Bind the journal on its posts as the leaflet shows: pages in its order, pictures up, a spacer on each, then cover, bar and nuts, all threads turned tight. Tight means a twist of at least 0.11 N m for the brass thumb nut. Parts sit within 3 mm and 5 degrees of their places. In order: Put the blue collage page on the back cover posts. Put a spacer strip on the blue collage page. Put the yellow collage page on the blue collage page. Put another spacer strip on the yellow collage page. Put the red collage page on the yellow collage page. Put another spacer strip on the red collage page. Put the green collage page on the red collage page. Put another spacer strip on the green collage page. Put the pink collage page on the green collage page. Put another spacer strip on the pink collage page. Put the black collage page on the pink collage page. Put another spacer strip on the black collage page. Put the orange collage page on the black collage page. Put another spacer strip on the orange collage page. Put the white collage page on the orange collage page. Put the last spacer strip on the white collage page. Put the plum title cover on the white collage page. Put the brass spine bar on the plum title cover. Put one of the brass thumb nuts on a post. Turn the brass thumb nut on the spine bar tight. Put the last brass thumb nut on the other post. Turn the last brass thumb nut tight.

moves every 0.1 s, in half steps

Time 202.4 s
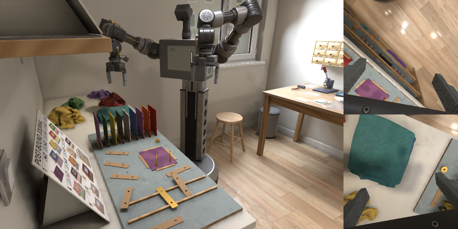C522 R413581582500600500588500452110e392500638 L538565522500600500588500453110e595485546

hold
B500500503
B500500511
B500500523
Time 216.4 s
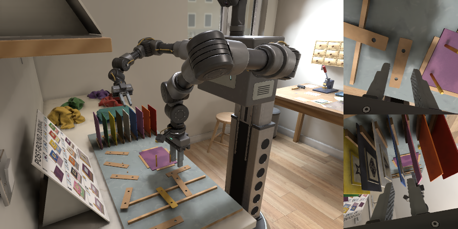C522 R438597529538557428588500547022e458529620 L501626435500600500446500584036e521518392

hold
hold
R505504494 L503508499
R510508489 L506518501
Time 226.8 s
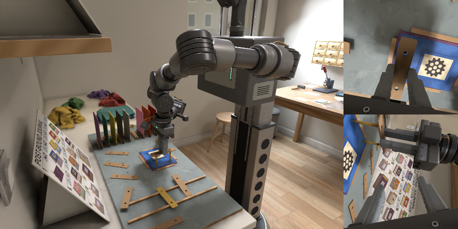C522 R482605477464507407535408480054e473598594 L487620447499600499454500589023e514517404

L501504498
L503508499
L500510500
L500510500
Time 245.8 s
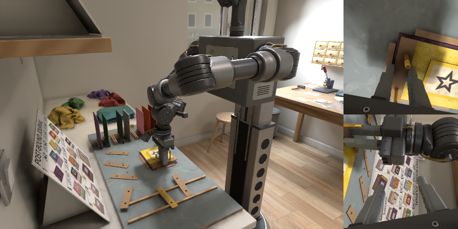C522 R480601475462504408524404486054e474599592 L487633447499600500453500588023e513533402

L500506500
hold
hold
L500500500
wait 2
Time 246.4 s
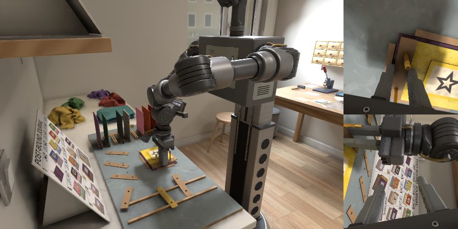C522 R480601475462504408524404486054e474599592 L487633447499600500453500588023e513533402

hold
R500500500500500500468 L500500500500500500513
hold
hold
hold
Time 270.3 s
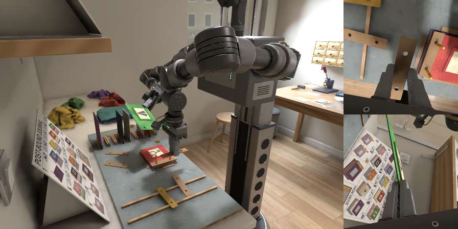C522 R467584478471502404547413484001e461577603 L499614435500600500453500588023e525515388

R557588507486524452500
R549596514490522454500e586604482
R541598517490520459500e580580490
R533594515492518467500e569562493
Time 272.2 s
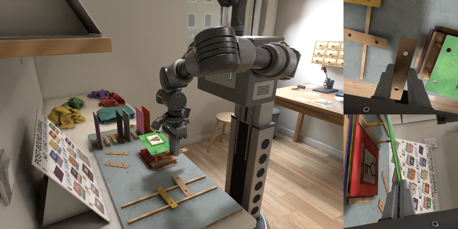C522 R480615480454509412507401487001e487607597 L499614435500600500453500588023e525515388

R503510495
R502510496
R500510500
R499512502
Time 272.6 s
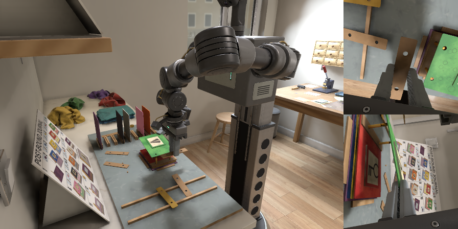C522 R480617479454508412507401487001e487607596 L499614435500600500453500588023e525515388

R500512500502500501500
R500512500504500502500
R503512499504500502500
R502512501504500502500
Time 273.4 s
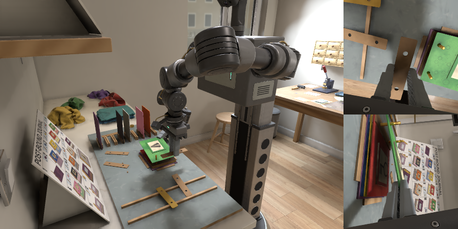C522 R481621479454511412509402483001e488608596 L499614435500600500453500588023e525515388

R501508498504500502500
R501508498504500502500
hold
hold
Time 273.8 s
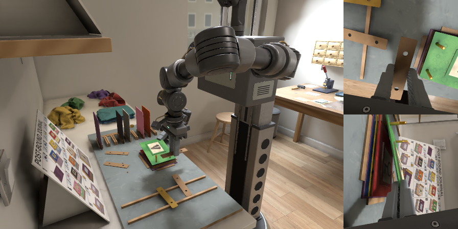C522 R481623479454513412510402481001e488608596 L499614435500600500453500588023e525515388

hold
hold
R500500500500500500536
hold
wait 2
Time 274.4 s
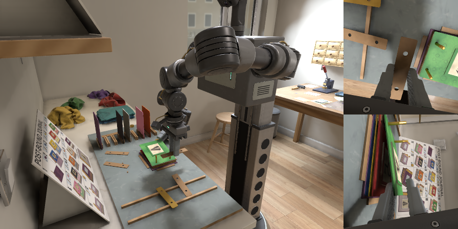C522 R481623479454513412510402481026e488608596 L499614435500600500453500588023e525515388

hold
hold
R500500504 L496500503
R500498509 L490504511500502500500
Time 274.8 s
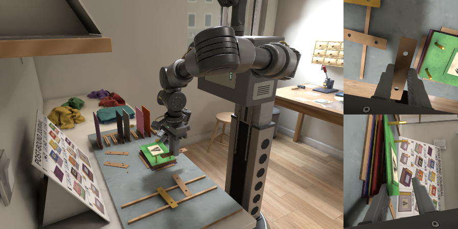C522 R481623479454513412510402481037e488608596 L499614435500600500453500588023e525515388

R500494518e493490514 L482506522
R499490529 L471510534
R498476535498496504500 L463512541
R500458531496490507500 L462516543
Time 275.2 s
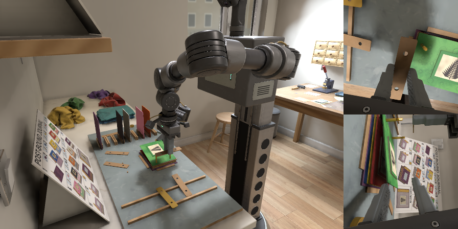C522 R480620485455511411512402482037e487605601 L492617442500600500453500588023e520517395

R503440529494482515500 L466516539500502500500
R509428530491472522500 L476518528
R510432528490470524500 L485516517
R509450522493474519500 L494512508
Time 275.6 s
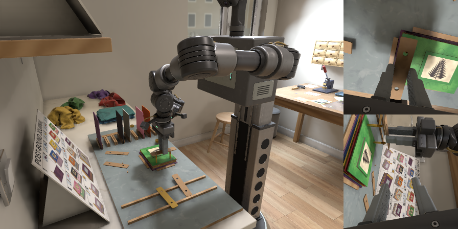C522 R482607490471501404528404490037e480593611 L488620447500600500454500589023e515521401

R507472513496484512500 L498506504
R503488506
R502496501499498502500 L500500500
hold
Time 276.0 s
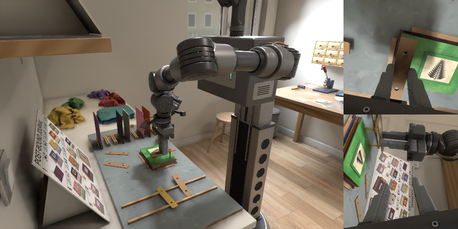C522 R482604492475499403532405493037e478588614 L488621447500600500454500589023e514521402

hold
hold
L500504500
L500508500
L500510500
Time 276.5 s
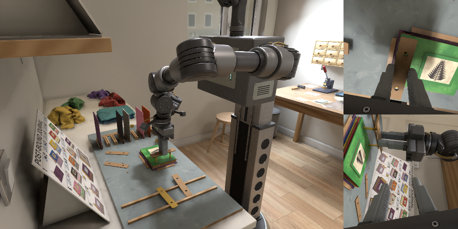C522 R482604492475499403532405493037e478588614 L488622448500600500454500589023e514522402

L500510500
L500510500
L500512500
L501512498
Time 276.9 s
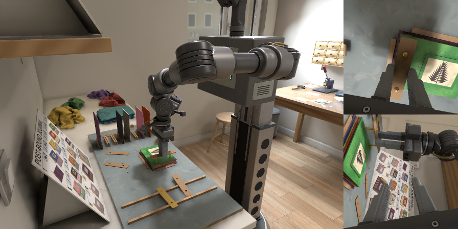C522 R482604492475499403532405493037e478588614 L487624448500600500454500589023e514524402

L501512498
L500510500
L500510500
L500510500
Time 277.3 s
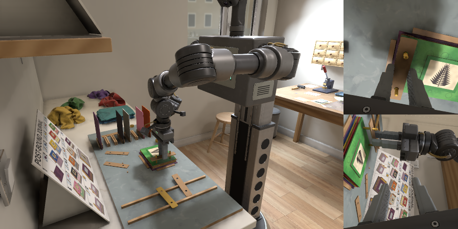C522 R482604492475499403532405493037e478588614 L487626447500600500454500589023e514526402

L500510500
L500512500
L500512500
L500510500
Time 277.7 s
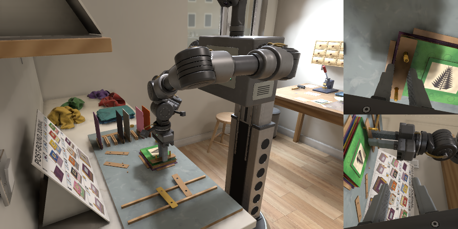C522 R482604492475499403532405493037e478588614 L487629447500600500454500589023e514528402

L500510500
L502510501
L502512501
L500510500
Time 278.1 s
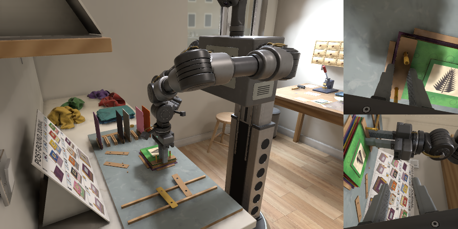C522 R482604492475499403532405493037e478588614 L488631448500600500454500589023e513529403

L500510500
hold
L500500500
hold
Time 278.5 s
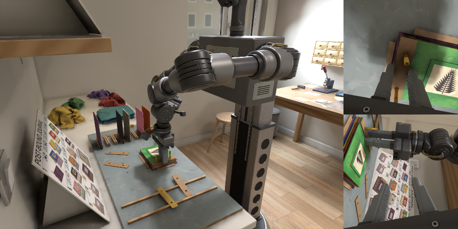C522 R482604492475499403532405493037e478588614 L488631448500600500454500589023e513530402

hold
hold
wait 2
R500500500500500500485 L500500500500500500513
hold
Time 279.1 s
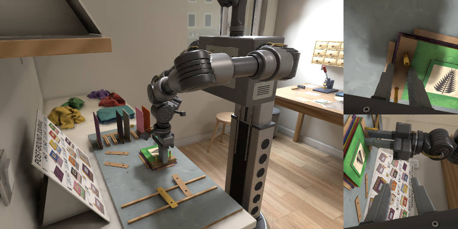C522 R482604492475499403532405493027e478588614 L487631447500600500454500589028e513530403

hold
hold
L500500500
R503492504499496502500 L500490500
R504482509499490506500 L501476498
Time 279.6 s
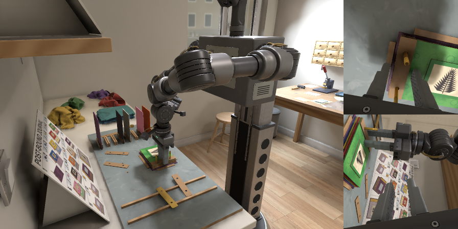C522 R483604492476499403532405493022e477588615 L487630448500600500454500589036e513529402

R506466519497480514500 L503460495500504500500
R510452528495468522500 L506448489500512500500
R510444537494460529500 L508454477500528500500
R506442546494456533500 L514470464501542498500
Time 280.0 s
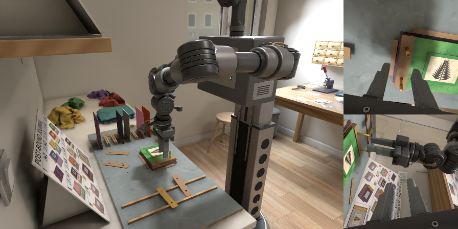C522 R484595497496494400545411503022e473574622 L488621445500600500463500593036e516522400

R497444553497456537500 L519486454499552497500
R487448559500456538500 L522492448501556498500
R472458567504458540500 L523496447501558498500
R456468572505462543500 L526498446500560500500e533480463
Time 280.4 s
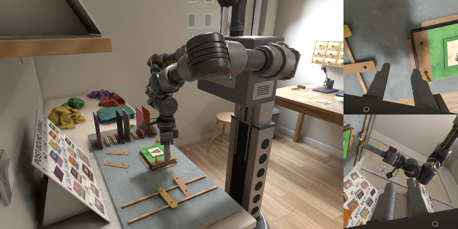C522 R482585509526497404564425519022e472554632 L492619435501600500500500600036e521518392

R443482570506466544500 L526498446500560500500
R433494569509468548500 L527498444500560500500
R427504563510472550500 L527500444500558500500
R424512555510476550500 L527502444500558500500
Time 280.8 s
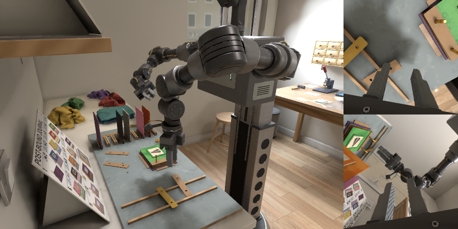C522 R469583523545515412579447531022e474544636 L498619424501600500541500591036e529515385

R425520549512480551500 L529504445500560500500
R428524544514482552500 L528504447500558500500
R431528538513482554500e469476477 L527510453500554500500
R434532531513482554500 L523518460500550500500e536520465
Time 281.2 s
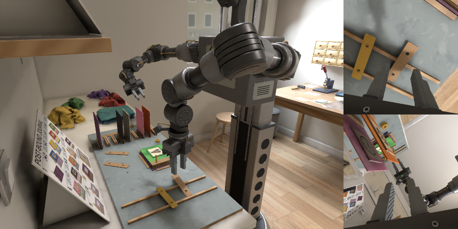C522 R455588533546538420589475539022e470539633 L503620413500600500574500568036e536514377

R446536517511484548500 L517524473500536500500e525530473
R460538504510488541500 L508522484500522500500e512524486
R475532496507492531500 L503512495e502508496
R493524492504496518500 L502506501
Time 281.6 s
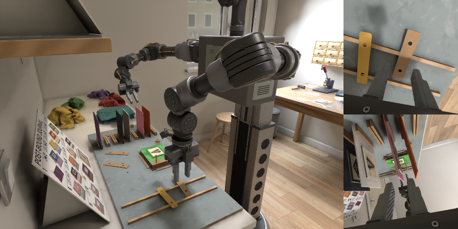C522 R446595534540555427589497546022e465537629 L505624409500600500585500553036e540519374

R501512494503498508500 L502500501
hold
hold
hold
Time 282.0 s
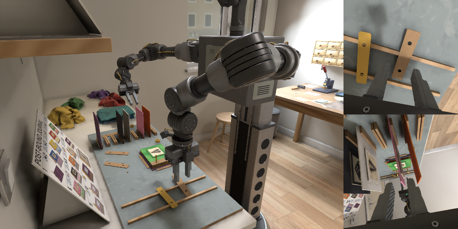C522 R446597534538557428588500547022e465538628 L506624410500600500585500553036e540519374

hold
R503504495 L499508506505504503500
R509508487 L497516510508508506500
R514516478 L499526511512512508500
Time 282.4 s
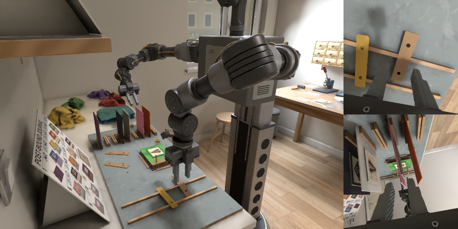C522 R447597533538557428588500547022e465538628 L505626411498600503586500551036e541521373

R516518474 L499530511512512508500e521536482
R514520473 L498532508e518542482
R511518479 L498528504504502502500e509540491
R507512486 L499520502502500501500
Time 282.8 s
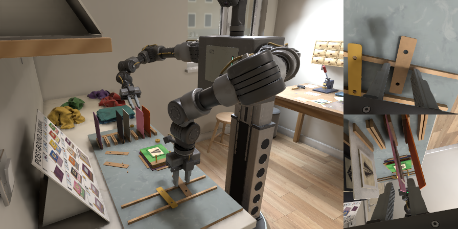C522 R450601527538558428588500547022e463540625 L505632412495600508589500546036e544528370

R505506494 L500512500
R504502497
hold
hold
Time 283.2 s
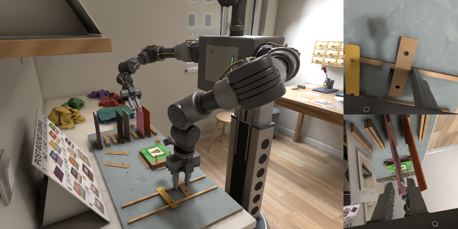C522 R450602526538558428588500547022e463541625 L505634412495599509589501546036e544530370

hold
R500500500500500500478 L500500500500500500464
hold
hold
hold
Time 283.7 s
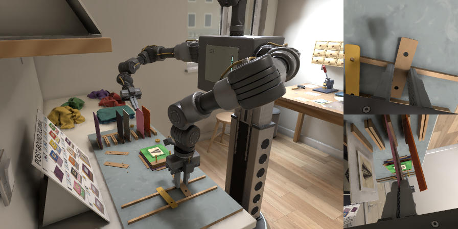C522 R450602526538558428588500547002e463541625 L505634412495599509589501546023e544530370

hold
hold
R502494501 L502494501
R502486501 L502484501
R501472498499500497500 L503468504500494500500
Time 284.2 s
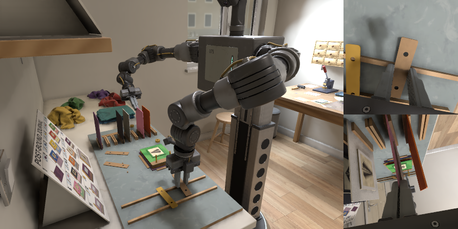C522 R450601526538558428588501547001e463540625 L505632412495599509589501546023e544529370

R503456495498504495500 L508452511499484502500
R501446485497512489500 L511446522501468503500
R502442470493522478500 L515448532500454504500
R504444453488532471500 L514458539500444504500
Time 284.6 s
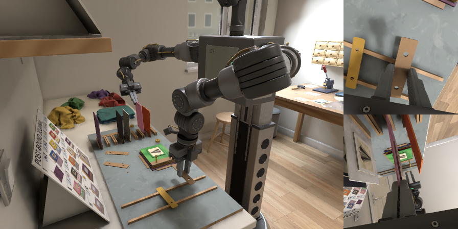C522 R450593524537554425591497542001e464539627 L507624415492599508580502559023e546523369

R507450438486538466500 L507468539501440503500
R513454428484542462500 L501476537502440501500e470478523
R517456419483542459500 L494480533502440501500e465476529
R527462413481542459500e491524486 L492482529501438498500
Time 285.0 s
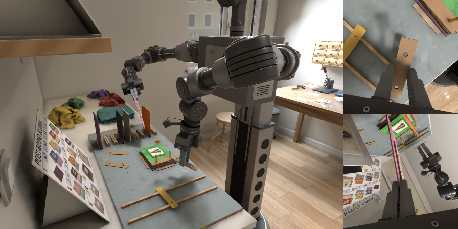C522 R453582509524536410595473514001e465543628 L508617423487599503545503589023e541519373

R536468408480542460500 L487484525502438496500
R544482406480542460500 L484488523501440494500
R553498406481540459500 L482492522502438492500
R556512414479538458500 L481492519502438492500
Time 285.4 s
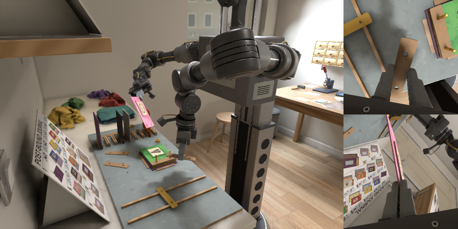C522 R461578490505520402585448494001e461552620 L505614428491600499503501600023e533516380

R556524427480538456500 L479494518503440490500
R554538444480538456500 L479498518503444490500
R550548461480536456500 L480502521505450491500
R542560479481536454500e560638450 L485504519504460493500
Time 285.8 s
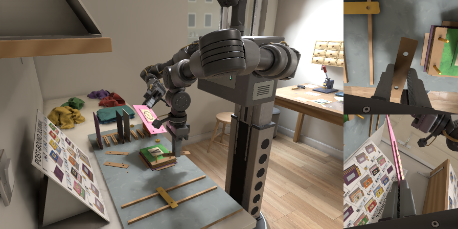C522 R470583479486509401565426484001e463577607 L501614432497600499468500595023e527517385

R531568496482534452500 L492504516503476495500
R525578508484532453500 L495504509501488498500
R521586520485532451500
R518586523485528454500
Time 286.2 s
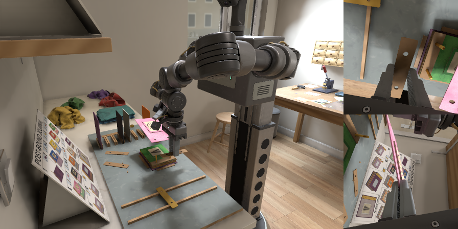C522 R477599479464505407529406484001e479599602 L499614435500600500453500588023e525518387

R516580517488524462500 L500500500
R512562508493516474500
R510540498497508485500
R505520496 L500500500
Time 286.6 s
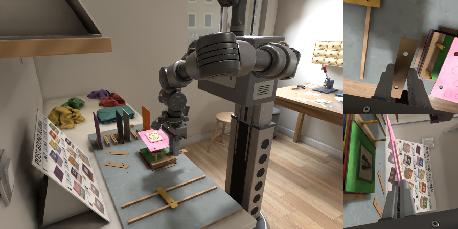C522 R479611481455508411508401487001e491607601 L499614435500600500453500588023e525518387

R504508497501502498500
hold
hold
hold
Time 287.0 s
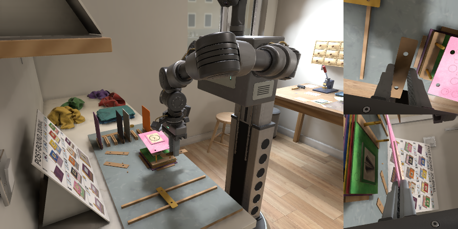C522 R480613481454508412506401487001e492608600 L499615435500600500453500588023e525518387

hold
R501502498
R502504496
R502508496
R503508495
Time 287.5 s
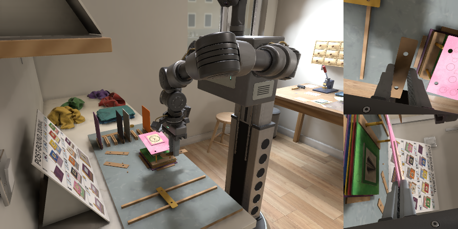C522 R480614480454508412506401487001e492608600 L499615435500600500453500588023e525518387

R503508495e497504492
R503510495e498504490
R502510496
R503510499
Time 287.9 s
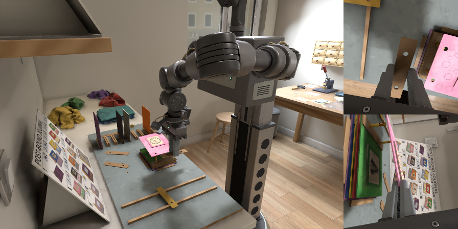C522 R480616479454508412506401487001e492609599 L499615435500600500453500588023e525518387

R503510499
R500512500
R500512500
R500510500502500501500
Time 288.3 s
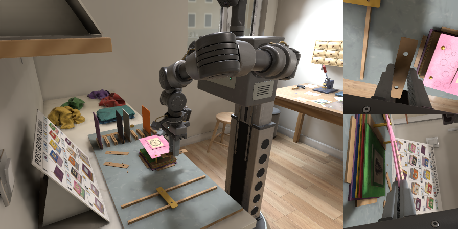C522 R481618479454508412506401487001e492609599 L499614435500600500453500588023e525518387

R501510498
R500510500504500502500
R500512500
R500512500504500502500
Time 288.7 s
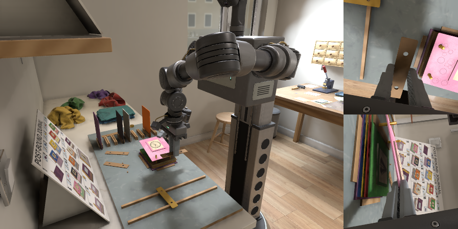C522 R481621479454510412507401485001e493610598 L499615435500600500453500588023e525518387

R501512498504500502500
R501510498504502502500
R500510500
R500508500502500501500
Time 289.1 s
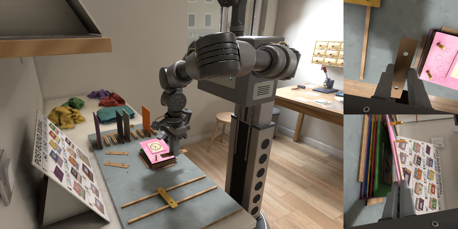C522 R481623479453511412508402483001e494610598 L499615435500600500453500588023e525518387

R500506500
R500502500502500501500
hold
hold
R502500501500500500528
